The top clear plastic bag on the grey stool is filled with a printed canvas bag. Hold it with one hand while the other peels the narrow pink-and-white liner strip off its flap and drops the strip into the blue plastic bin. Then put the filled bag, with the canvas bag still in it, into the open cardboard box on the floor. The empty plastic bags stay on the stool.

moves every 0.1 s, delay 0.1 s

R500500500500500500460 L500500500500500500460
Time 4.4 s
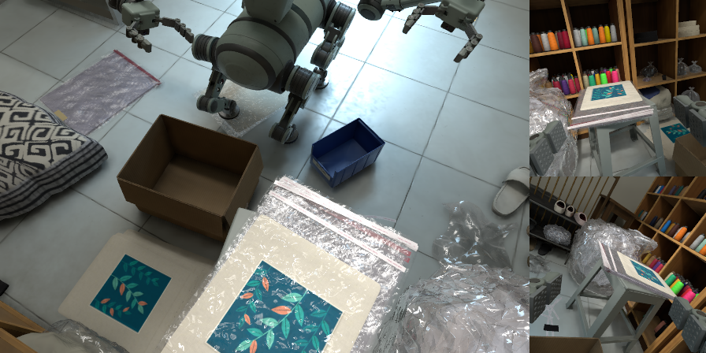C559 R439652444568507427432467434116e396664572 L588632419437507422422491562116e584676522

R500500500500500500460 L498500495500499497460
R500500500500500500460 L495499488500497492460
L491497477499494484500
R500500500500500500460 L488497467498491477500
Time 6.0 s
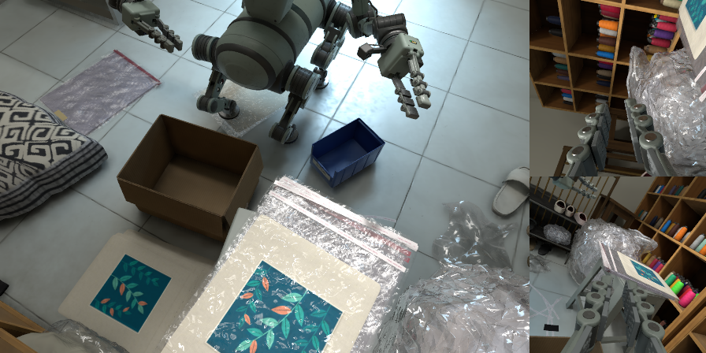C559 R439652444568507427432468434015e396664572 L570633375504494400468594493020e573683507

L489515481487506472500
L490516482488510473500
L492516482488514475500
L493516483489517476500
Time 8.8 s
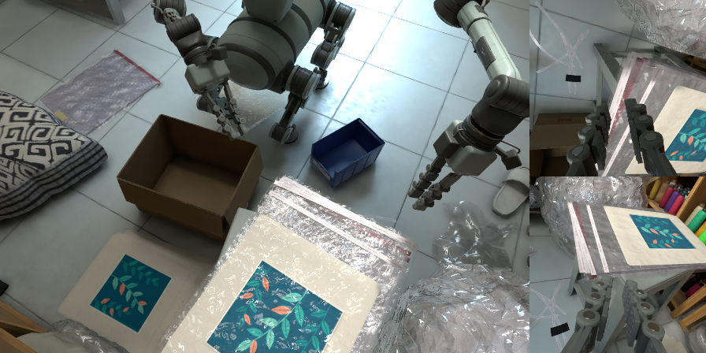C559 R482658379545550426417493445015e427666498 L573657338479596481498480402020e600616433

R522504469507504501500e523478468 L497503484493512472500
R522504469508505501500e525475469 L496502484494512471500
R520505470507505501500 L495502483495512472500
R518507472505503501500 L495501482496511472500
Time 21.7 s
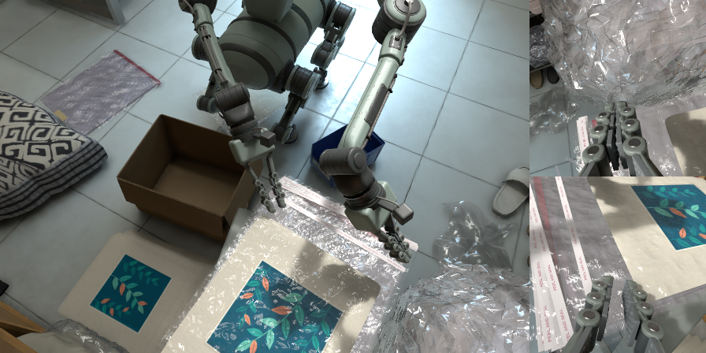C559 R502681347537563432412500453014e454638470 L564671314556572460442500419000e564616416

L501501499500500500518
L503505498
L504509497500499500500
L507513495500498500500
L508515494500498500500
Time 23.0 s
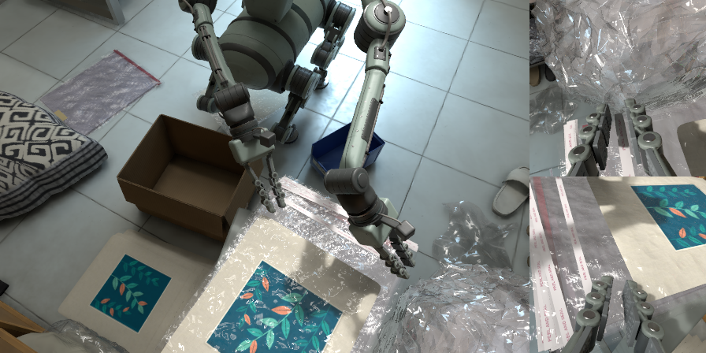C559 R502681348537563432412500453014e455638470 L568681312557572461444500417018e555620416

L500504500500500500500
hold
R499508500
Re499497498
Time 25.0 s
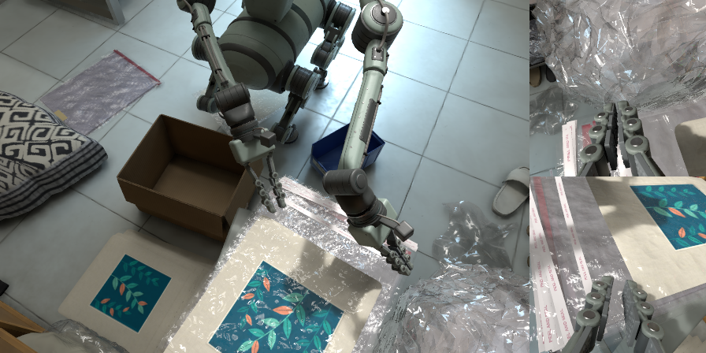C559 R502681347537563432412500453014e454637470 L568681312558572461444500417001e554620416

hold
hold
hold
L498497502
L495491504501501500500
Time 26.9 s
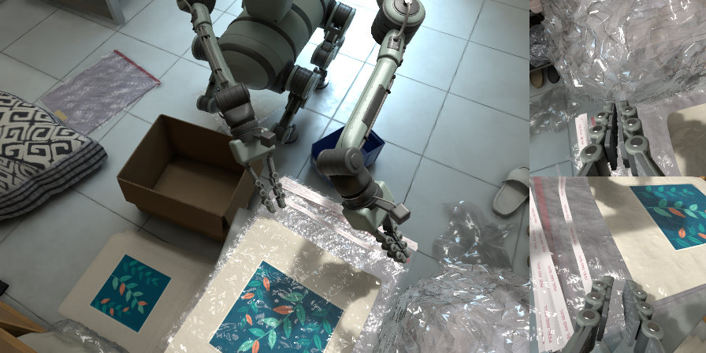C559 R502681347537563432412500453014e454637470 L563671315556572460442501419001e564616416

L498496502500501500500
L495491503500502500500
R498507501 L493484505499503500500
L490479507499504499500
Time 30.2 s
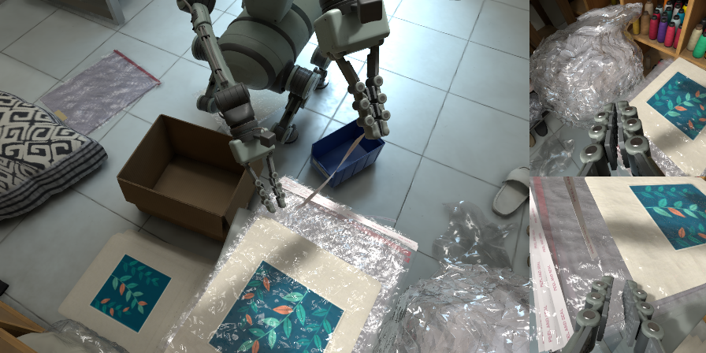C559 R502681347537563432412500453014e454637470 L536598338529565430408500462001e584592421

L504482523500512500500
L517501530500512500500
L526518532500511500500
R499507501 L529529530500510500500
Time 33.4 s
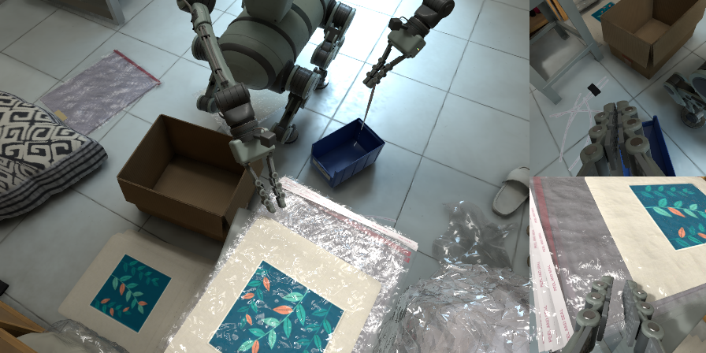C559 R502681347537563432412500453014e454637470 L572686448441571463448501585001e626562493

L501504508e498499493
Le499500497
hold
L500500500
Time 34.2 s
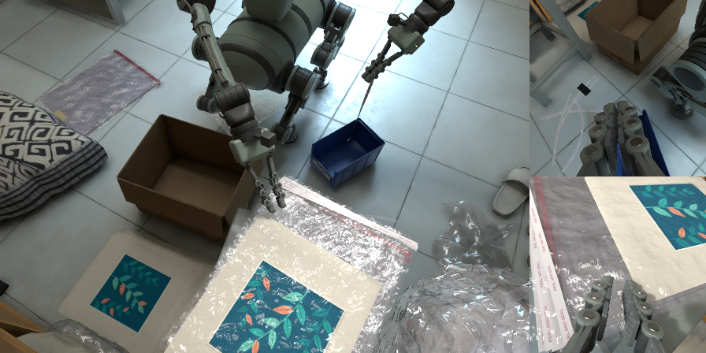C559 R502681347537563432412500453014e454637470 L572688453439572467452500588001e625561490

hold
hold
hold
hold
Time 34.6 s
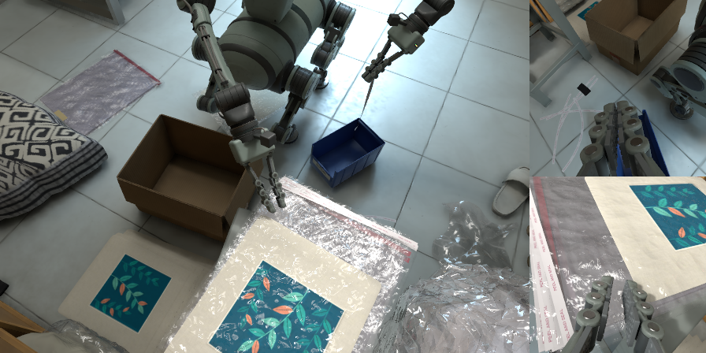C559 R502681347537563432412500453014e454637470 L572687453439572467452500588001e625561490

hold
hold
hold
hold
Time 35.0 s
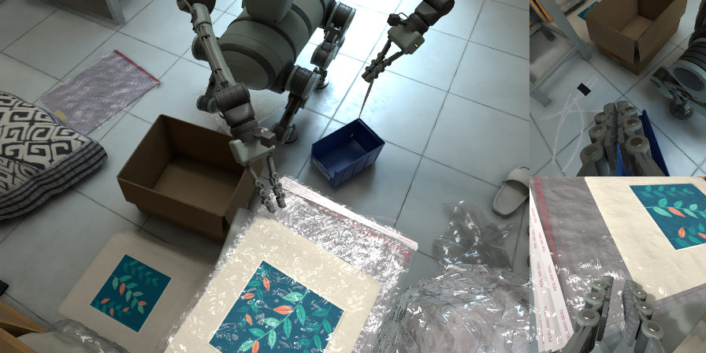C559 R502681347537563432412500453014e454637470 L572687453439572467452500588001e625561490

hold
hold
hold
hold
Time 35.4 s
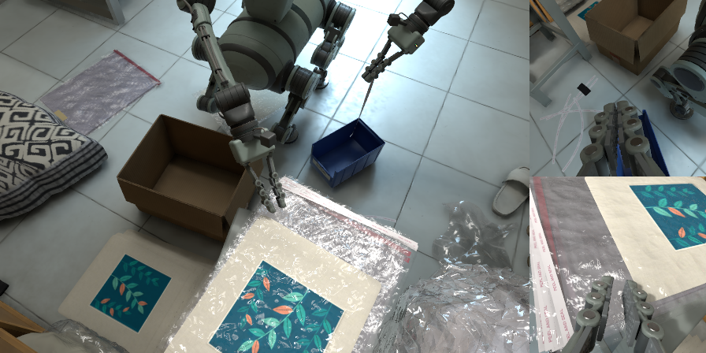C559 R502681347537563432412500453014e454637470 L572687453439572467452500588001e625561490

hold
hold
hold
hold
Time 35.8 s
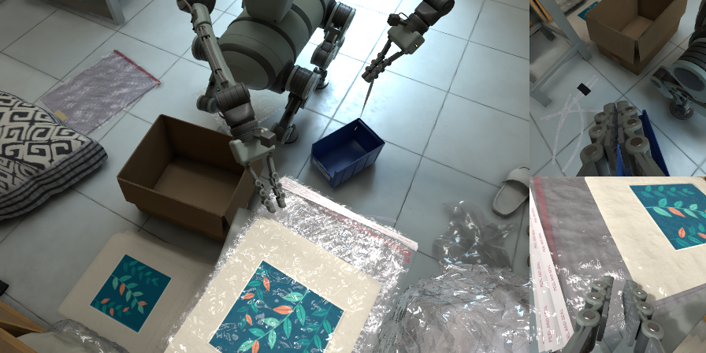C559 R502681347537563432412500453014e454637470 L572687453439572467452500588001e625561490

hold
hold
hold
hold
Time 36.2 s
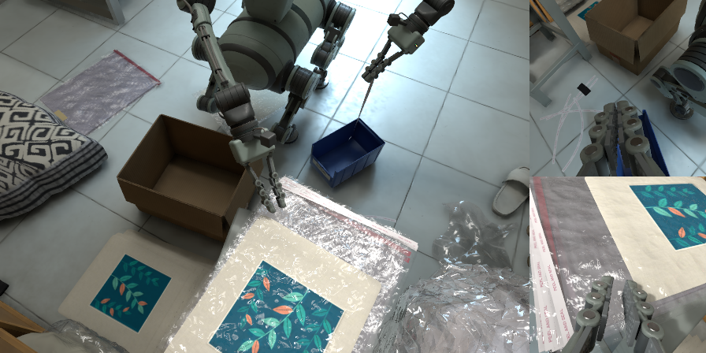C559 R502681347537563432412500453014e454637470 L572687453439572467452500588001e625561490

hold
hold
hold
hold
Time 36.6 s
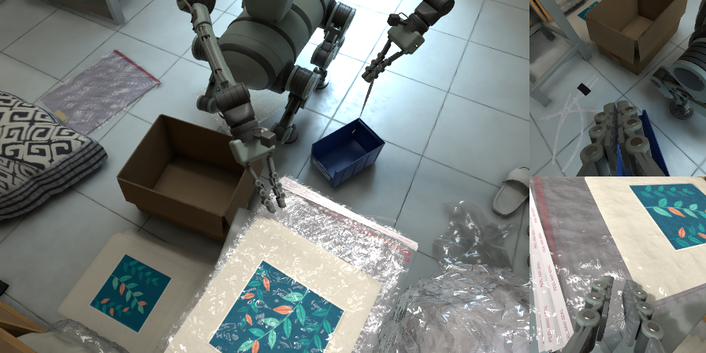C559 R502681347537563432412500453014e454637470 L572687453439572467452500588001e625561490

hold
hold
hold
hold
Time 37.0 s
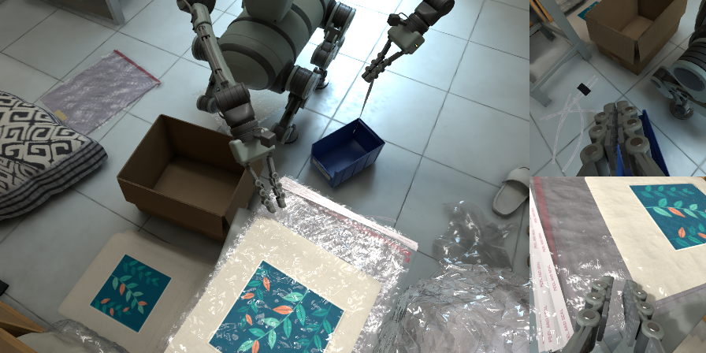C559 R502681347537563432412500453014e454637470 L572687453439572467452500588001e625561490

hold
hold
hold
hold
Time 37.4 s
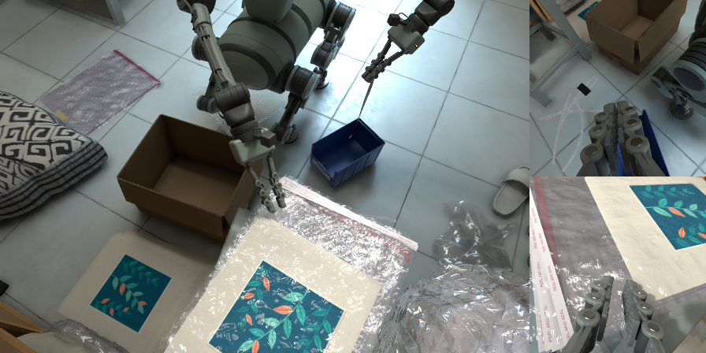C559 R502681347537563432412500453014e454637470 L572687453439572467452500588001e625561490

hold
hold
hold
hold
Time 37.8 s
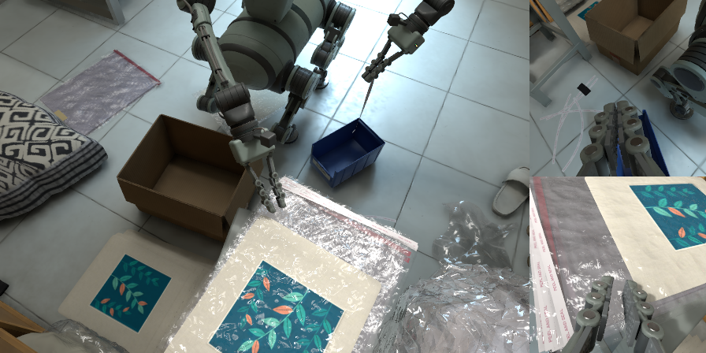C559 R502681347537563432412500453014e454637470 L572687453439572467452500588001e625561490

hold
hold
hold
hold
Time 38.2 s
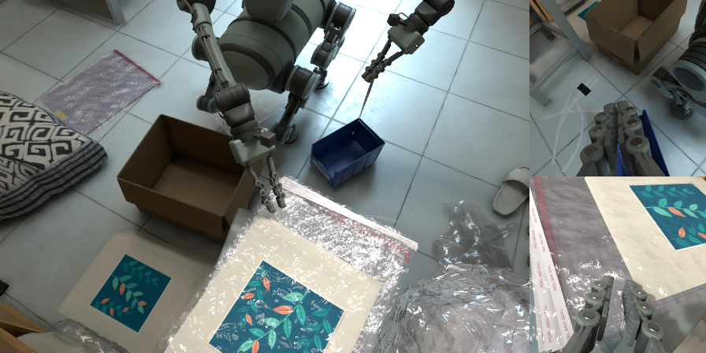C559 R502681347537563432412500453014e454637470 L572687453439572467452500588001e625561490

hold
hold
L500507500
L500516500501500500500
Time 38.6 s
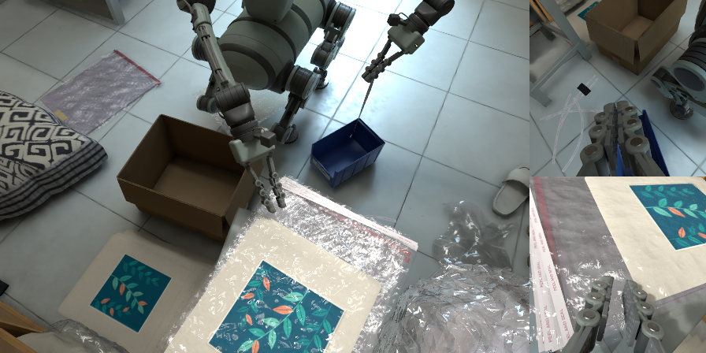C559 R502681347537563432412500453014e454637470 L572687453439572467452500588001e625561490

L500528500501499499500
L500539500501498498500e514539497
L500546501502498498500e513545494
L501548501502498497500e507544480
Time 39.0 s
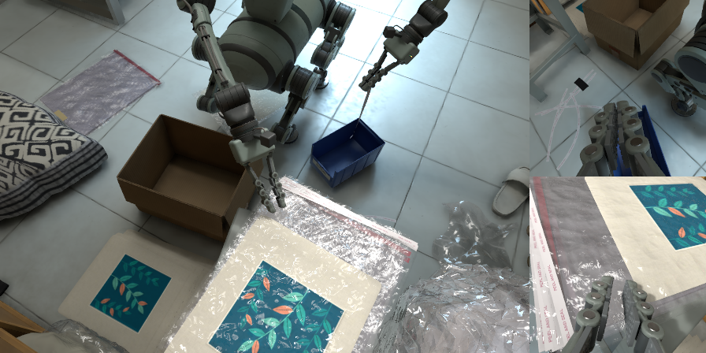C559 R502681347537563432412500453014e454637470 L573697453440573467451500587001e630573488

L501549501502498497500e501541467
L501549501502498497500e493541454
L501549500502498497500e485541447
L502549501502498496500e481543451
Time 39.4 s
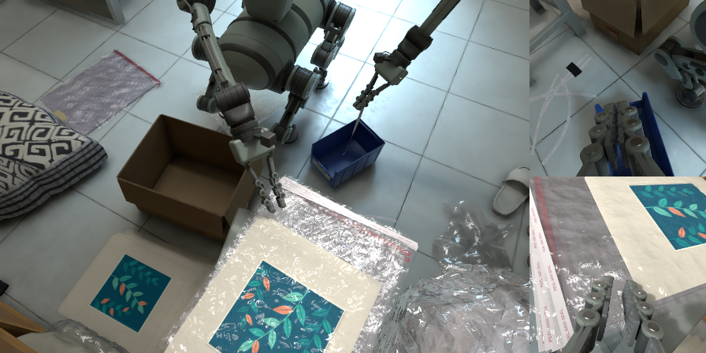C559 R502681347537563432412500453014e454637470 L573721453444576466448499586001e630593474

L501549501502498496500e479545463
L501549500502498497500e481545475
L501549501502498497500e484544487
L501548501502498497500e483544492
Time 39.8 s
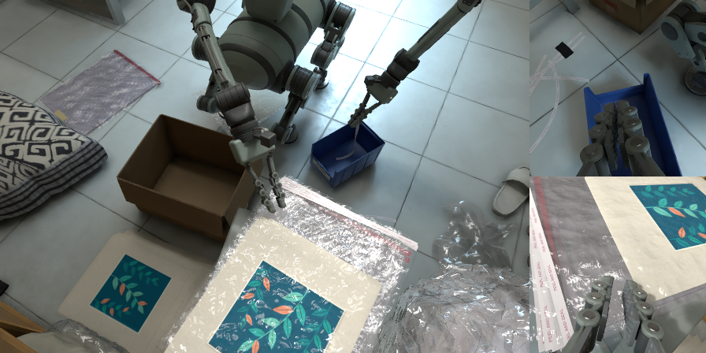C559 R502681347537563432412500453014e454637470 L573740454447578467446500584001e622613456

L500546501502498497500
L500542500501498497500
L501532500501498498500
L501519501501499498539
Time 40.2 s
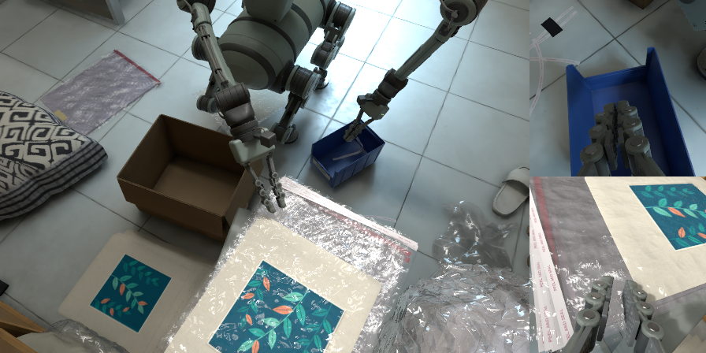C559 R502681347537563432412500453014e454637470 L573764454451581467444500583001e613632453

L501509501
hold
hold
hold
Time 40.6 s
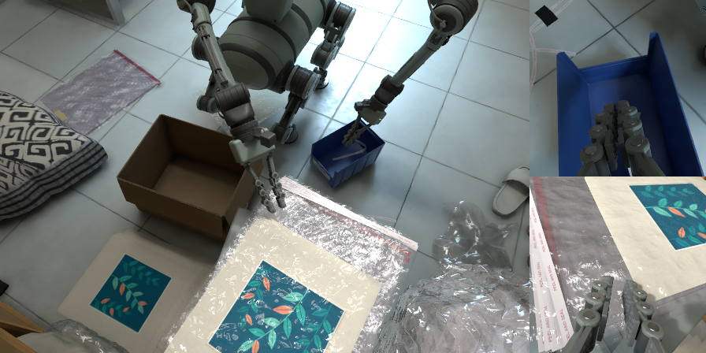C559 R502681347537563432412500453014e454637470 L573769454453582467443500582003e611637454

hold
hold
hold
hold
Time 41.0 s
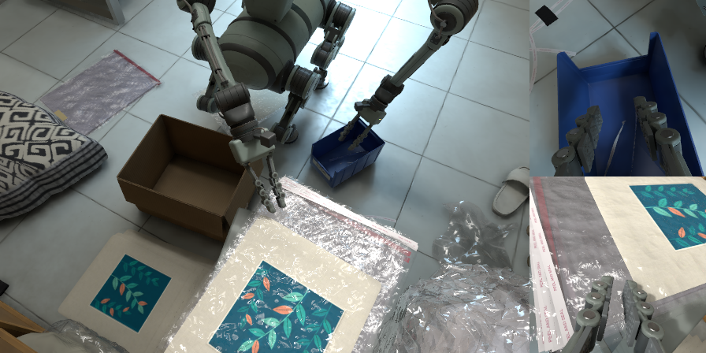C559 R502681347537563432412500453014e454637470 L573769454453582467443500582040e611636454

hold
hold
hold
R498501503 L499494497500499500500
R496494507 L499487494500498501500
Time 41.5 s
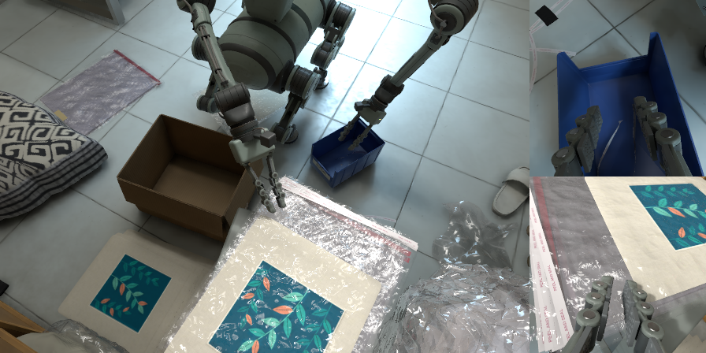C559 R502681347537563432412500453014e454637470 L573769454453582467443500582040e611636454

R494482510 L498475489500497501500
R493471514e486515508 L497464484499496501500
R488471518e493522513 L496457480499495501500
R482476521500502500500e495526516 L495454479499495502500
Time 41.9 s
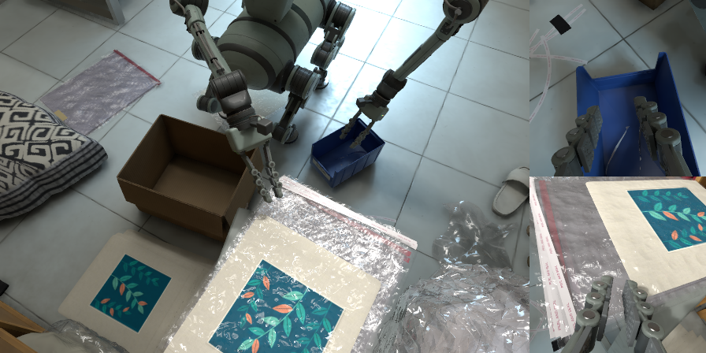C559 R500675351536564432412500453015e448642473 L573760451454582466440500580040e616626454

R474482526500503500500e494530521 L494453477499494502500
R467487531501504500500e492532525 L493454476498494502500
R463491534501505500500e491531527 L492455474498494502500
R462494535500505501500e490528527 L491457472499494502524
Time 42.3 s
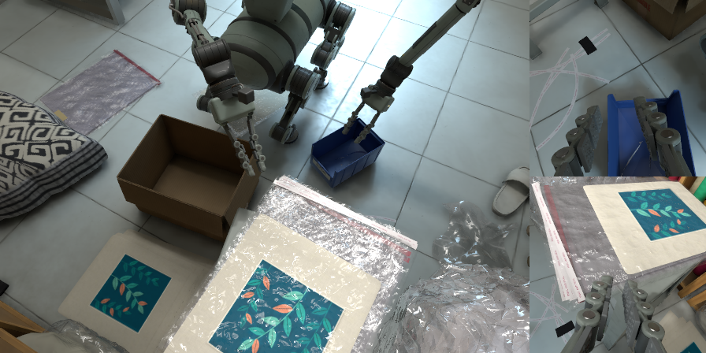C559 R489665364534564431410500456015e445655482 L570737439456580459432500574040e624608459

R461495535500504501500e488524527 L490458471499493501500
R461495535501504500500e496522526 L488459470498493501500
R461495535501505500500e510522526 L487460468498493502500
R462496535501505500500e511519524 L486462467498493502500
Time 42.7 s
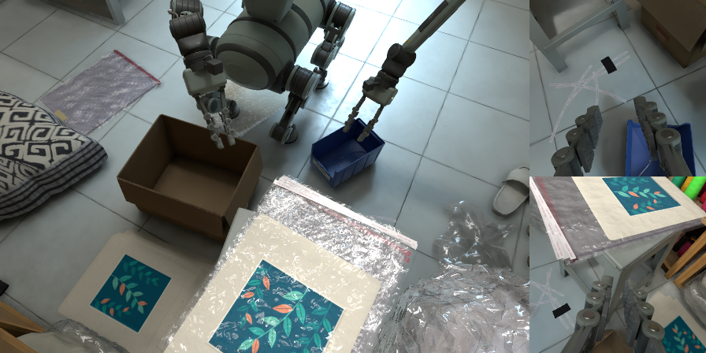C559 R472662379528564429407500463015e441667494 L566718427459579453425500566042e628594466

R461496535501505501500e502516522 L485463466498492501500
R460495535501505501500e489513522 L485464466498492501500
R461495535501505500500e490511521 L485464466498492501500
R461495535501505500500e496510520 L484464465499492501500
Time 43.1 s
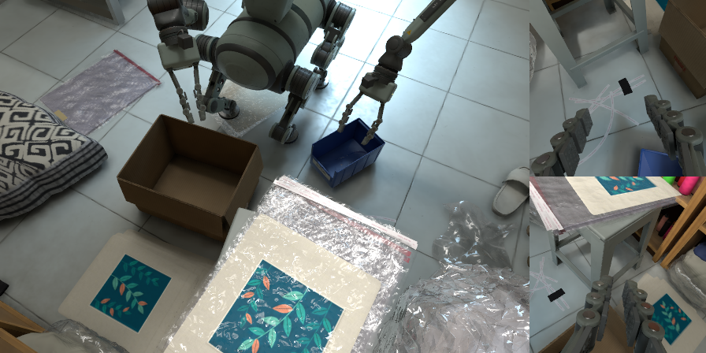C559 R455659395523565427405499470015e441675505 L559701412464577447418500557064e628587469

R461497534501506500500e501509518 L484465464499492501500
R460497533501507501500e506508516 L484465464498492501500
R459497533501507501500e509507513 L483466463498492501500
R459498534501508500500e507506511 L483467462498492501500
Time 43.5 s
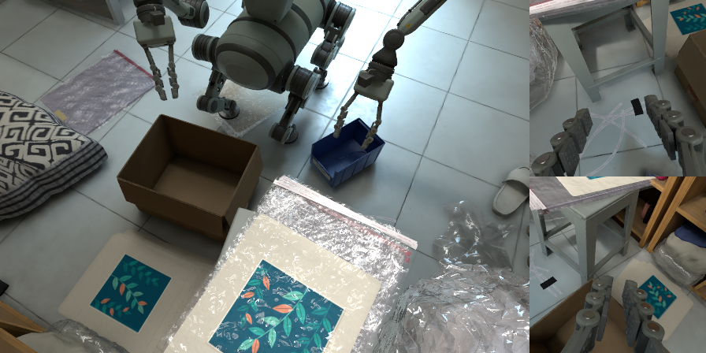C559 R437657411516565426402499479015e441679514 L552685396470575441412501547064e626584466

R459500533502509500500e505505510 L483469461498493501500
R458500533502509500500e499503510 L483472459499493501500
R458500532502509500500e493503512 L482476457499494501500
R458501532502510500500e489503513 L481479456499495501500
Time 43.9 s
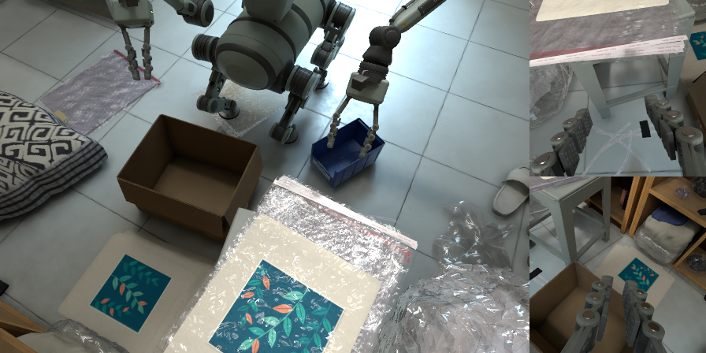C559 R422656424508566425401500489015e443681519 L546673381475574437407501538064e625593460

R457501532502511500500e488503513 L482483454499495501500
R456502531501512501500e488503513 L482488452500496500500
R457502531502512500500e488502512 L482494451
R457503531502512500500e488501511 L482499451500499500500
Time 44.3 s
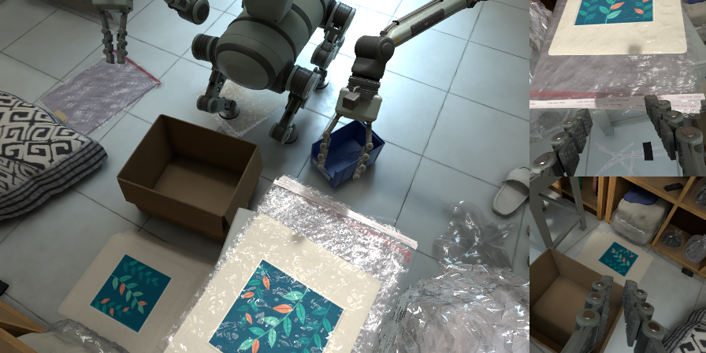C559 R400657440494567426400500507015e438682525 L536664358480574436405500530064e616614449

R457503531502512500500e488501511 L483503451500499500500
R457503531502512500500e488500511 L483506451501499499500
R456502531502513500500e487499510 L483507452
R457503530502513500500e487499510 L484508455500499499500
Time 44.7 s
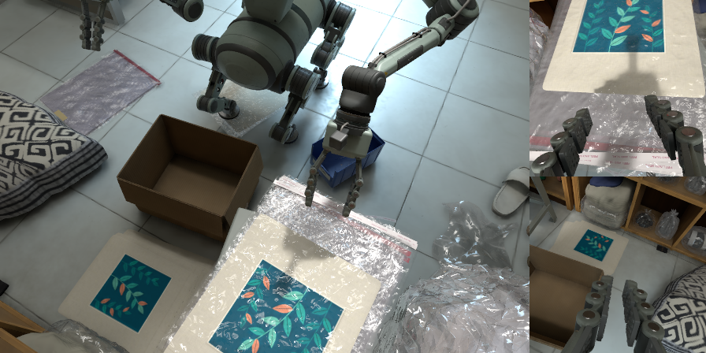C559 R381658454482569430403500525015e433683530 L528664336480576438404499529064e599628435

R460503528502511501500e487499509 L488510463
R465502526501510501500e489499507 L492511473
R475501519501508500500e492499505 L495514480499500500500
R485501511501505500500 L496515483
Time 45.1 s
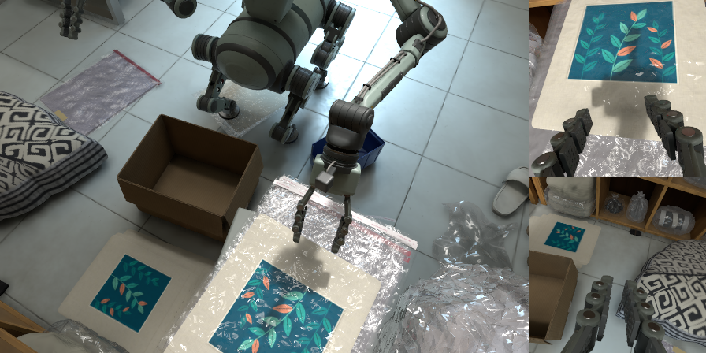C559 R363659467470570436409499541015e427682533 L522669320481577439404499529064e582631427

R492500505 L498517485
L498517487
L498515489
L499512492
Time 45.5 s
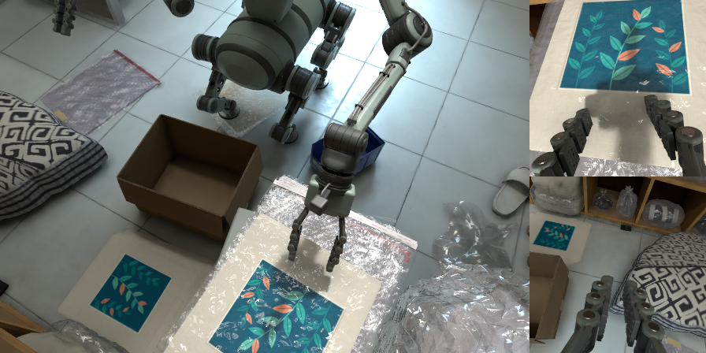C559 R359659470468571438411499545015e425682534 L521675314481577439404499529064e575633424

L500507496
hold
hold
hold
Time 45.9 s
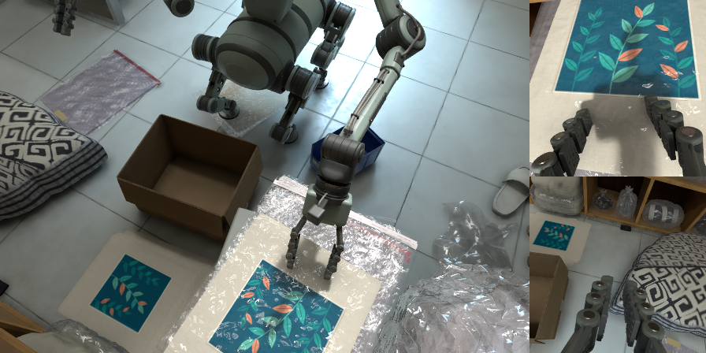C559 R359659470467571438411499545015e426682534 L520679311481577439404499529064e572633424

hold
L500501500
L500502500
hold
L500501500
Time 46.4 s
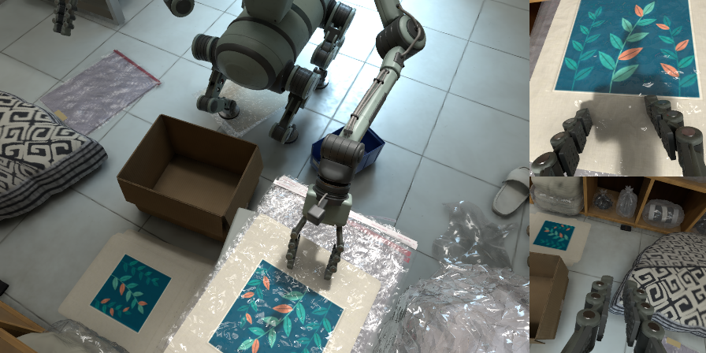C559 R359659469467571438411499545015e426682534 L520679311481577439404499529064e572634424

L500501500
L500502500
hold
L500501500
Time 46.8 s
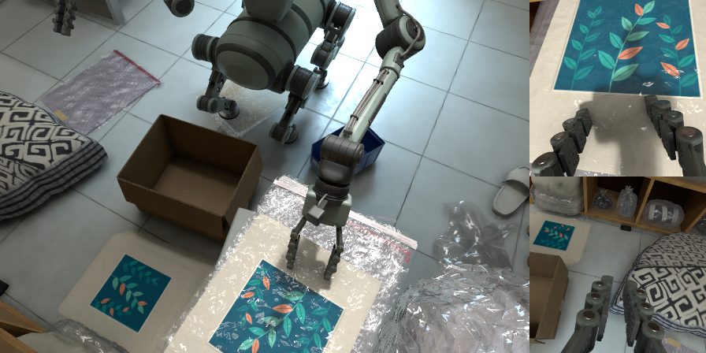C559 R359659470467571438411499545015e426682534 L520680311481576438404499529064e572634424

L501502500
hold
L500502500
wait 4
L500503500
hold
hold
hold
L501503500501500500490
L501503500501500500490
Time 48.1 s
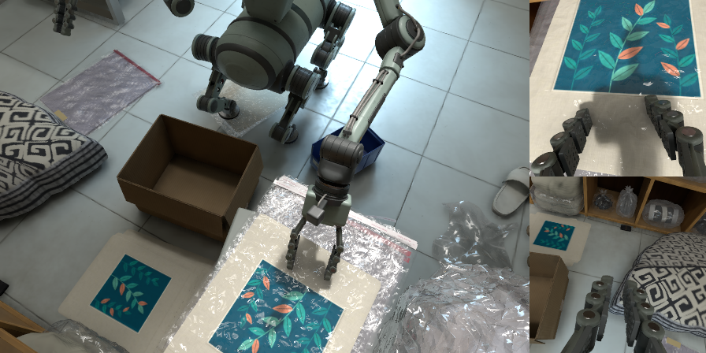C559 R359659470467571438411499545015e426682534 L520680311481576438404500529064e572634424

L500503500500500500490
L500504500500500500490
L500504501501500500490
L500504501501500500490
